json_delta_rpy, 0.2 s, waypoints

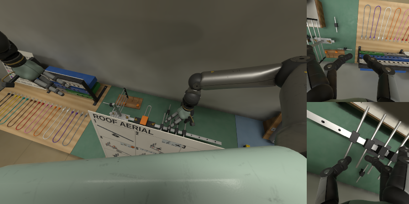R 375 -200 168, -18 3 -98, -18 98 7, 32, tips 0 -25 145, 23 97 134, 0 24 147, -23 100 132. L 506 478 412, 0 0 -100, 33 94 0, 26, tips 0 23 144, 23 -102 129, 0 -21 147, -23 -102 129. Base. Camera 124 -3 847, 52 -4 -85, -7 -100 0

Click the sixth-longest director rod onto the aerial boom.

{"right": {"position": {"x": 17.5, "y": 5.9, "z": -2.0}, "rotation": {"roll": -0.2, "pitch": -1.5, "yaw": 19.4}, "grip": 0.28, "thumb": {"thumb_x": 0.0, "thumb_y": -1.9, "thumb_z": 0.1}, "index": {"index_x": 0.0, "index_y": 5.0, "index_z": -5.0}, "middle": {"middle_x": 0.0, "middle_y": 1.1, "middle_z": 0.1}, "ring": {"ring_x": 0.0, "ring_y": 2.3, "ring_z": -1.8}}, "left": {"position": {"x": -0.9, "y": -0.7, "z": 0.7}, "grip": 0.21, "thumb": {"thumb_x": 0.0, "thumb_y": -0.7, "thumb_z": 0.2}, "index": {"index_x": 0.0, "index_y": 0.3, "index_z": 0.5}, "middle": {"middle_x": 0.0, "middle_y": -0.3, "middle_z": 0.1}, "ring": {"ring_x": 0.0, "ring_y": 0.3, "ring_z": 0.3}}, "base": {"forward": 0.2, "left": 0.0, "turn_left": 0.1}}
